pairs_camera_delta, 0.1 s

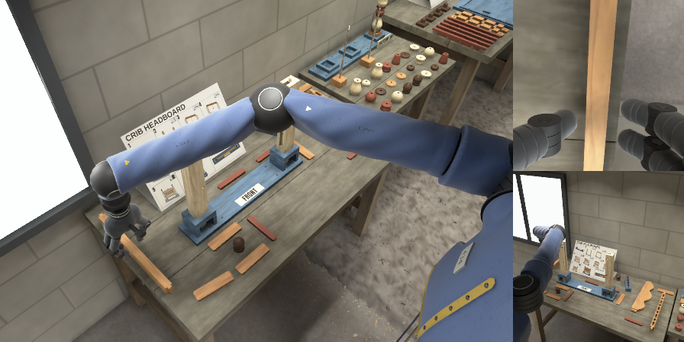R -390 222 1290, -7 63 78, -70 52 -48, 38, tips 0 -31 177, 15 29 178, -15 29 178. Base. Camera 1889, 1 -68 -74

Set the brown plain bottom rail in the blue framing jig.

position x=+0 y=+18 z=+21 rotation rx=+0.0 ry=-0.2 rz=-0.2 grip=+1 thumb thumb_x=+0 thumb_y=+0 thumb_z=+0 index index_x=+0 index_y=+0 index_z=+0 middle middle_x=+0 middle_y=+0 middle_z=+0 | base forward=+0 left=+0 turn_left=+0.0
